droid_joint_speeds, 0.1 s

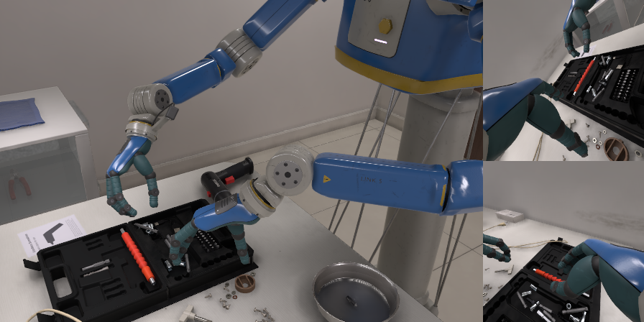R joints 39 22 -38 69 57 -45 29, 644 9 121, -17 56 -81, 98 20 -7, 30, tips 15 24 124, 21 69 125, 4 69 125. L joints 17 43 -35 103 28 -49 25, 563 179 98, 11 -6 -99, -93 35 -12, 96, tips 15 12 123, 21 -104 125, 4 -106 125. Torso joints 697. Base. Camera 758 751 620, -35 -80 -48, -91 40 0

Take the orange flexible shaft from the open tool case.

[0.13, -0.19, 0.12, -0.44, 0.39, 0.19, -0.47, 0.69, 0.000, 0.000, 0.000, 0.000, 0.000, 0.000, 0.000, 0.000, 0.000, 0.65, -0.23, -0.31, -0.76, 0.57, 0.34, -0.65, 0.00, 0.000, 0.000, 0.000, 0.000, 0.000, 0.000, 0.000, 0.000, 0.000, 0.000, 0.000, 0.000, 0.00]
